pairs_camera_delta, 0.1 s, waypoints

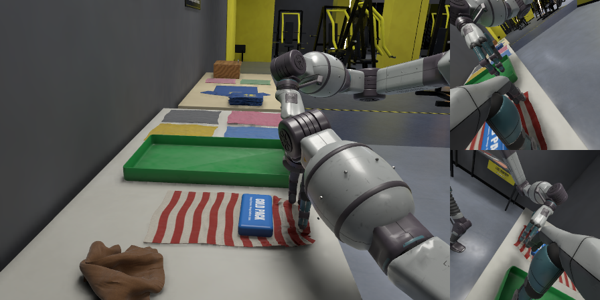R 195 -5 1122, -2 95 32, -10 31 -94, 119, tips 21 -14 152, 30 129 153, 6 130 154. L 184 142 939, -2 95 32, -9 31 -95, 102, tips 21 4 153, 29 -118 157, 6 -120 154. Base. Camera 465, 2 -95 -32

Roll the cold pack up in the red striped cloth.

R: position x=+0 y=+0 z=+0 rotation rx=+0.2 ry=+0.1 rz=-0.2 grip=-1 thumb thumb_x=+0 thumb_y=+0 thumb_z=+0 index index_x=+0 index_y=+0 index_z=+0 middle middle_x=+0 middle_y=+0 middle_z=+0 | L: position x=+0 y=+8 z=+3 rotation rx=+0.1 ry=-0.5 rz=-0.1 grip=-2 thumb thumb_x=+0 thumb_y=-7 thumb_z=+2 index index_x=+0 index_y=-5 index_z=-1 middle middle_x=+0 middle_y=+1 middle_z=+1 | base forward=+0 left=+1 turn_left=+0.0
